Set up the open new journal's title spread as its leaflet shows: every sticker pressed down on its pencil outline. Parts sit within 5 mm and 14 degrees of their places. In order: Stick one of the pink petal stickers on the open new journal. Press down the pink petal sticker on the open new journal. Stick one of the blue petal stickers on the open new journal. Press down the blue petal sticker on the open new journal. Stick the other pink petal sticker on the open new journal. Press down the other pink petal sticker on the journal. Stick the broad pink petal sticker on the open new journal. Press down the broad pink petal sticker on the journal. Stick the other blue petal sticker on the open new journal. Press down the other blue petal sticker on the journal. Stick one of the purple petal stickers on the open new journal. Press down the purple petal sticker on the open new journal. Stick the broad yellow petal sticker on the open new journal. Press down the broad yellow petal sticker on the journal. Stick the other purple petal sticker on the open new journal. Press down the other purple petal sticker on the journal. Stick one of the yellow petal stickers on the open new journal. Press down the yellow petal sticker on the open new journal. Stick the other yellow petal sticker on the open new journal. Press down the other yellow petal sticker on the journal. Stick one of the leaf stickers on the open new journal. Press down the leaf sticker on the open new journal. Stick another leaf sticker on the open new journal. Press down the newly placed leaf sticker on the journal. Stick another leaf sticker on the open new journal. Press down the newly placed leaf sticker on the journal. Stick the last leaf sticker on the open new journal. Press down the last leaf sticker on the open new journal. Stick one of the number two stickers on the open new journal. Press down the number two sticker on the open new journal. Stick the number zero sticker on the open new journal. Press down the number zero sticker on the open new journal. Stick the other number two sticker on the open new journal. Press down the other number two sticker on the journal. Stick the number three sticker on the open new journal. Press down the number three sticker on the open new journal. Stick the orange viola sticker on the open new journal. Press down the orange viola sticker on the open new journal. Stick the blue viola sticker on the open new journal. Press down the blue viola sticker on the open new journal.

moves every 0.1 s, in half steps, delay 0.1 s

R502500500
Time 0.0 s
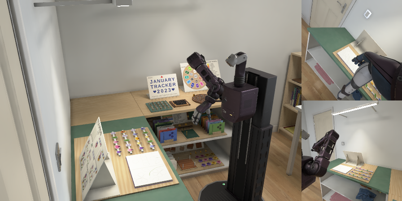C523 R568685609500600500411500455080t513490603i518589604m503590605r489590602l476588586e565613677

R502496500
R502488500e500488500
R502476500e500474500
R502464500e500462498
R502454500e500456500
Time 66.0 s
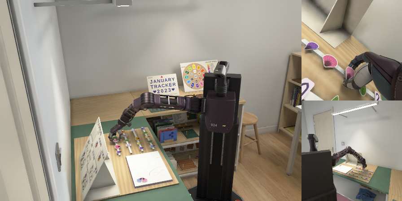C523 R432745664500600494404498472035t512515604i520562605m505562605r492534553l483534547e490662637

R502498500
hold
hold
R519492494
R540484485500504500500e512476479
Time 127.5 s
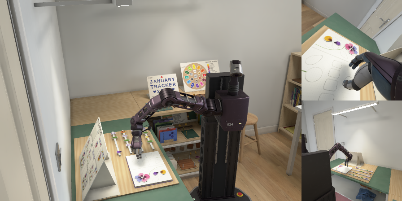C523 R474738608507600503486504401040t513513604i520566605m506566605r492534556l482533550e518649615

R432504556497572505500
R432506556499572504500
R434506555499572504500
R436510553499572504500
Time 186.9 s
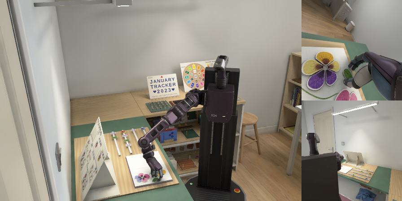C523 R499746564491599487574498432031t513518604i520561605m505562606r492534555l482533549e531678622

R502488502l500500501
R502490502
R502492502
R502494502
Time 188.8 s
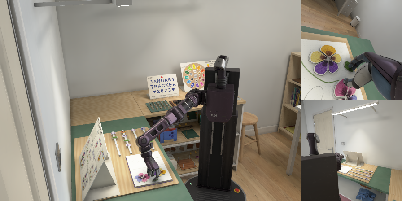C523 R493746566482598495573510433031t513517604i520560605m505562606r492534555l482533550e529681623

R502472502
R504466501
R504474501
R502486502
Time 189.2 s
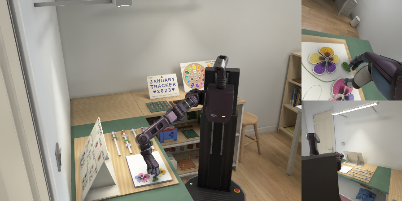C523 R493742566482598495574510433032t513517604i520562606m505562606r492534555l482533550e530677622

hold
hold
hold
R493488514500506500500t500497500i500502500m500502500
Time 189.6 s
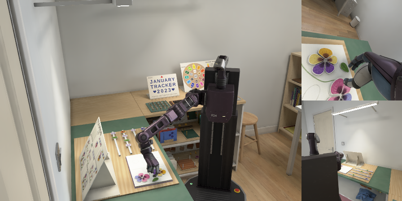C523 R493740566482598495573510433032t513517604i520562606m505562606r492534555l482533550e530676622

R480478529500512500500
R464474549502522498500
R451480568501530496500
R437488587501538494500e474458522
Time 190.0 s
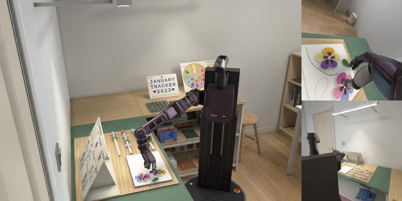C523 R488737573483599498566510425036t513515604i520564606m505564606r492534555l482533550e531671622

R429494599501542494500
R428498610500542492500
R430500611501542494500
R432502613501542494500
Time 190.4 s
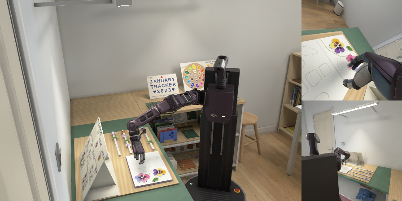C523 R474736593488599501542506410036t513515604i520564606m505564606r492534555l482533550e525663628

R433500615501540494500
R433502617498540492500e448490554
R435502616499538494500e445494559
R440504617499536494500
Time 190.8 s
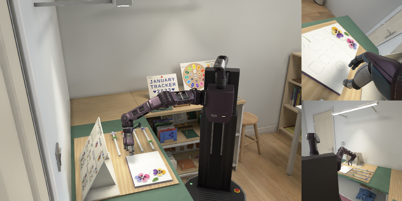C523 R460737617494600503515504401036t513515604i520564606m505564606r492534555l482533550e516661637

R440502617497536495500
R440502619497536495500
R438504622497534497500e447508585
R439506624497534497500e445510598
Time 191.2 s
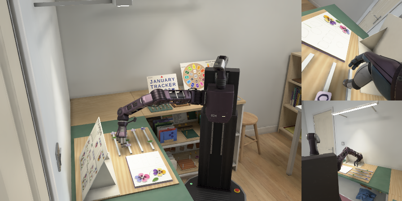C523 R447738641499600502490502401036t513515604i520564606m505564606r492534555l482533550e506662649

R440506621495532497500e453522596
R444508619495530497500e460538590
R447512612495528497500e467548591
R454516598497524497500e474550588
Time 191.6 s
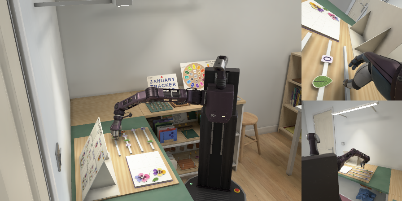C523 R435739666502600499468499405036t513515604i520564606m505564606r492534555l482533550e496666668

R462520578498520498500
R476520550498514500500
R486516530498508500500
R495508515
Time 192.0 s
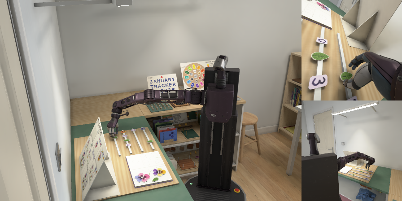C523 R428744680504600496457498410036t513515604i520564606m505564606r492534555l482533550e493675683

R500502508
hold
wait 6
R503498497
hold
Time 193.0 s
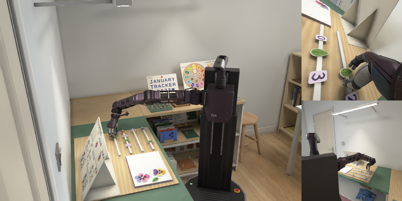C523 R427745681504600496456498410036t513515604i520564606m505564606r492534555l482533550e492677686

hold
hold
R501506494500502500500
R498512490
R496516491
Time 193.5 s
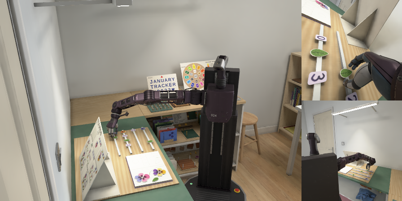C523 R427745681504600496456498410036t513515604i520564606m505564606r492534555l482533550e492678686

R499516496
R502510500
R504502499
hold
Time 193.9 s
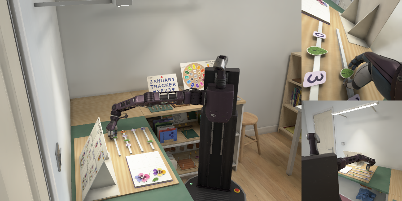C523 R426748680504600496455498411036t513515604i520564606m505564606r492534555l482533550e492682688

hold
R505500493500528500500
R504500489500558500500
R505496487500574500500
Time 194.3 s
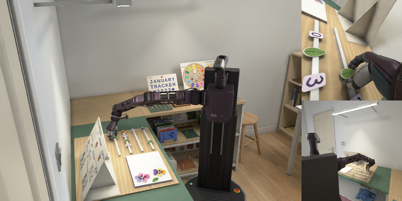C523 R426749679504600495445498417037t512514604i520564606m505564606r492534555l482533550e492680686

R506494490502574500500
R505496495502574500500e516460443
R503498497502574502500
R505500497500574500500
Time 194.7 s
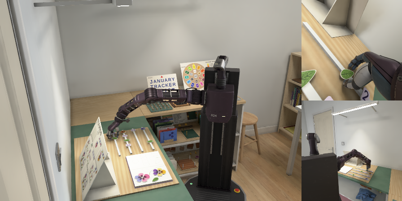C523 R426748678501600494411498455037t512514604i520564606m505564606r492534555l482533550e495668672

R507498494500574500500e520480451
R507498496500574500500e518484459
R508500498502572500500
R508500500502564500500e513496473
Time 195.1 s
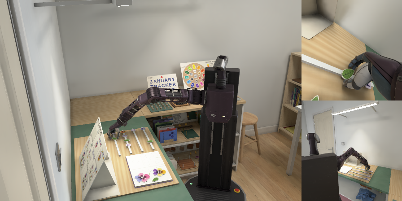C523 R427748677498600494400498506037t512514604i520564606m505564606r492534555l482533550e499663662

R506496501500554502500e517516455
R504498501500544502500
R506500501500528500500
hold
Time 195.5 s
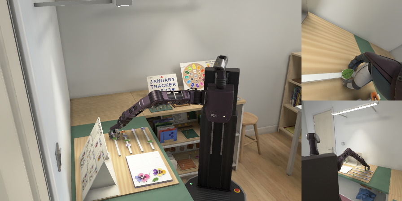C523 R428748677496600496409498541037t512514604i520564606m505564606r492534555l482533550e503666653

R504498501500504500500
R502498502500502500500
hold
hold
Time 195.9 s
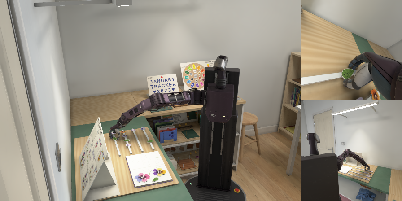C523 R428748677496600496410498544037t512514604i520564606m505564606r492534555l482533550e504669650

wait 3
R502498502
hold
hold
R502500502
hold
hold
R502498500500480500500t500502500i500499500m500499500e491480524
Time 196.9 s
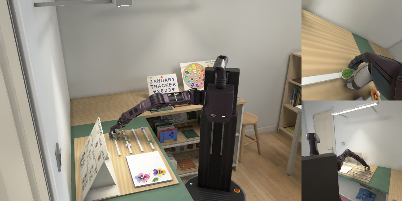C523 R428749677496600496410498544037t512514604i520564606m505564606r492534555l482533550e504669650

R504498499500460500500e484470540
R504498499500448500500
R503498497500440500500
R503498497500436502500
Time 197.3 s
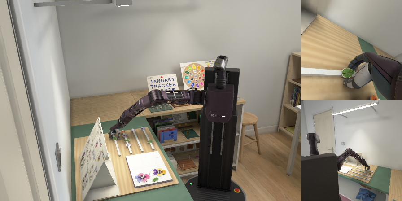C523 R428749677497600495403499523034t513516604i520563606m505563606r492534555l482533550e502665655

R503498497500434502500
R503498497500434500500e480514539
R503498497500434500500
R503498497500446500500
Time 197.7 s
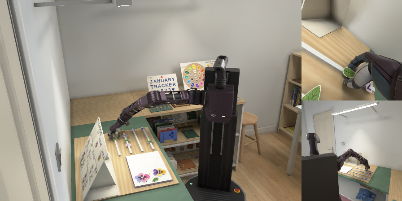C523 R428748676499600495403498478034t513516604i520563606m505563606r492534555l482533550e499668660

R502498500500470500500
hold
hold
R504500499t500504500i500494500m500495500
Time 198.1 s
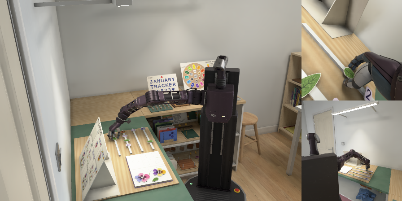C523 R428748676501600495411498454034t513516604i520563606m505563606r492534555l482533550e497670664

Ri500493500m500494500
Rt500504500i500493500m500494500
Rt500504500m500495499
R502498500t500504500m500497500
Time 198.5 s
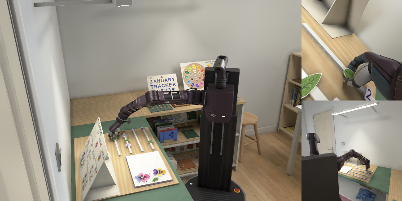C523 R429749676501600495411498455024t513520604i520556606m505557606r492534555l482533550e497670664

Rt500499500i500498500m500499500
Rt500502499i500496499m500499499r500500499l501500499
hold
Rt500505499m500497499r500500498l500500498
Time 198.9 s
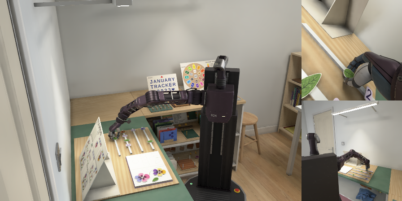C523 R428749676501600495411498455022t512520604i520555606m505555605r492534555l482533549e497670664

Rm500498500r500501498
R502494500t501504500l500500499
R502488500
R502482500
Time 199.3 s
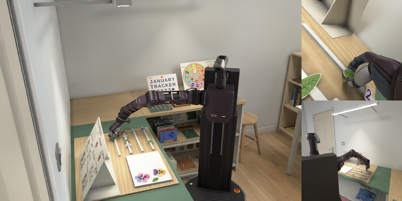C523 R428748676501600495411498455022t512520604i520554606m505555605r492534553l482533548e497669664

R502480500
R502486500
hold
hold
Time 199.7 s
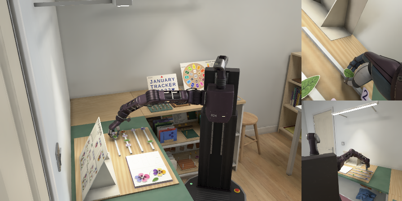C523 R428745676501600495411498455022t513520605i520554606m505555605r492534553l482533548e498668663

R502498500
hold
hold
R503498497
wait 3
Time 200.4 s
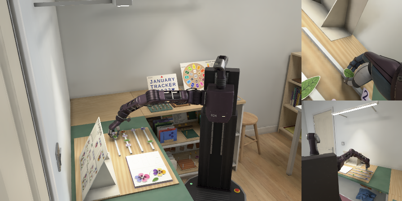C523 R428745675501600495411498455022t513520605i520554606m505555605r492534553l482533548e498668663

R512490487498496500500
R522482471498492500500
R537476445500488502500e521468465
R549478424500486502500
R561484405500482502500
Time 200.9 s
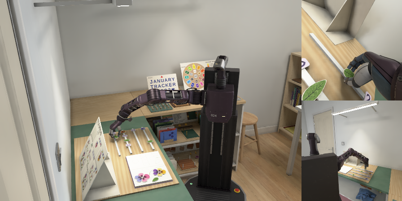C523 R432742670500600494413497451022t513520605i520554606m505555605r492534553l482533548e500664659

R571490393498478500500
R574494388498476500500e550474438
R574496388498476500500e551478444
R574498388498476500500e554484445
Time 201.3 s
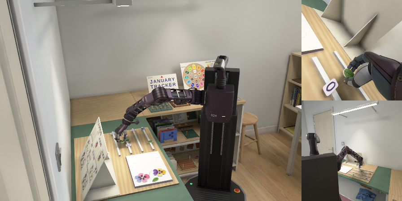C523 R445740649500600494421496439022t513520605i520554606m505555605r492534553l482533548e510657645

R574498388498476500500e556488447
R575500385498476500500e558492448
R574500388498476500500e557496453
R576500387498476500500e558498457
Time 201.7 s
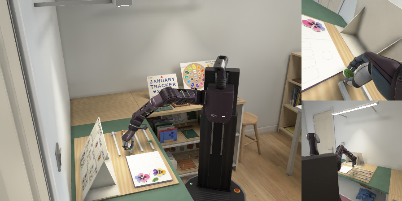C523 R458740628500600493431495428022t513520605i520554606m505555605r492534553l482533548e522654634

R574500390498476500500e557500461
R572502390498478500500e554508464
R569506395498478500500e549510469
R560512409498482500500e540514475
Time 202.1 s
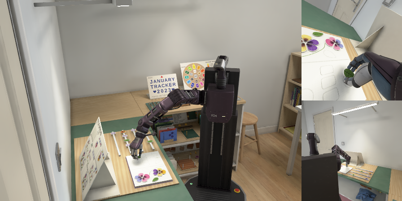C523 R474740602501600492445494416022t513520605i520554606m505555605r492534553l482533548e534654625

R548516428498484500500e528520480
R533518452498490500500e517520486
R522516469498492500500
R511514485
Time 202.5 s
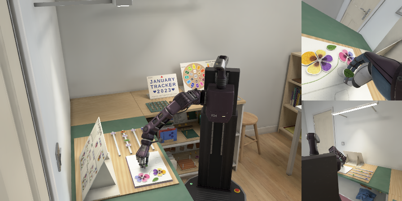C523 R484744587502600491455493411022t513520605i520554606m505555605r492534553l482533548e540658621

R505512497
R502508502
R502504502
hold
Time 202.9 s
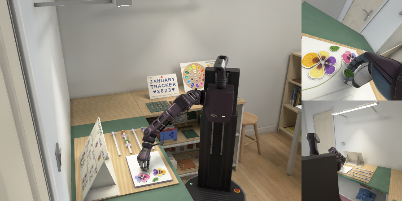C523 R485747584502600491457493410022t513520605i520554606m505555605r492534553l482533548e540661620

R502500502
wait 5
R501498504
hold
hold
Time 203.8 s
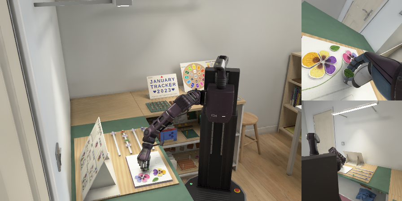C523 R485747585502600491457492410022t513520605i520554606m505555605r492534553l482533548e540661620

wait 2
Rt500501500i500499500m500499500
Rt500499500i500501500m500501500
Rt500497500i500504500m500504500
Rt500496500i500504500m500504500
hold
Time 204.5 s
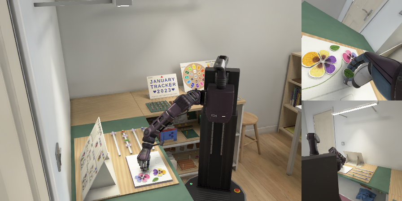C523 R485747585502600491456492410025t513518605i521557606m505557605r492534553l482533548e540661620

hold
R502500502t500498500
R502498502
R502494502
R503488503502500500500
R507488513513500495500t500502500i500502500m500501500r500500501l500500501
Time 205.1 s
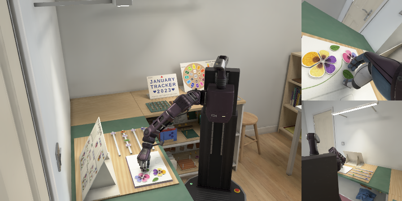C523 R485747585502600491456493410030t513515605i521559606m505559605r492534553l482533548e540661620

R509490525524500489500t500503500r500500502
R509494525524500489500i499501500m500501500
R506498519517500492500l500500501e495492505
R504506509r500499501
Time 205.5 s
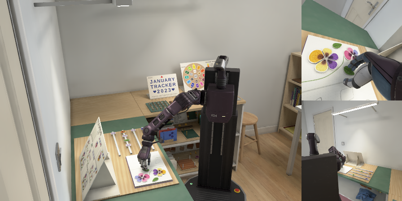C523 R486745588507600502457504410030t513517605i521560606m505559605r492534554l482533549e541658621

R503514503
R502512502
R502506502502500500500
R502498502l500499501
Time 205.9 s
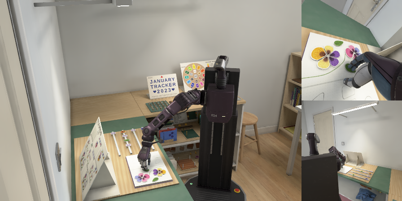C523 R487746590509599506457509410028t513518605i520559605m505559605r492534555l482533549e540658621

R503486503m500502501
R502474502
R504468501m500501500
R504474501
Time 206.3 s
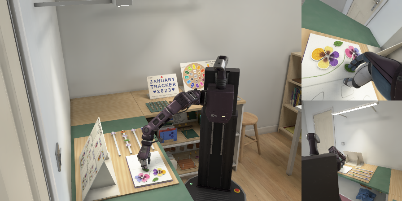C523 R486744590509599507457511411029t513518605i520560606m505560606r492533555l482532550e541657621

R502484502m500499500
hold
hold
hold
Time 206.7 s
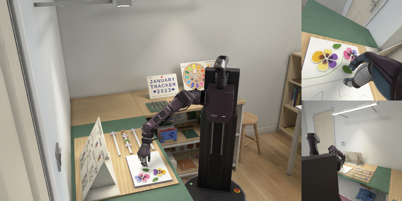C523 R487741590509599507457511411029t513518605i520560606m505560606r492533555l482532550e542655621

R497492513498508500500t500496500i500504500m500504500
R490484529498518500500
R480480549498530502500e495472513
R471482566498540502500
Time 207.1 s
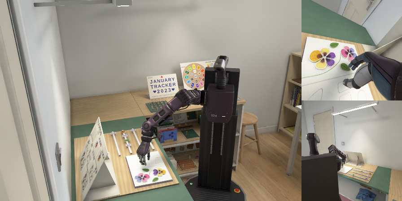C523 R485739594510599506449510414035t513515605i520563606m505563606r492533555l482532550e542653622

R462488582497550503500
R458494591497556503500
R456500600498560502500
R456502600499562504500
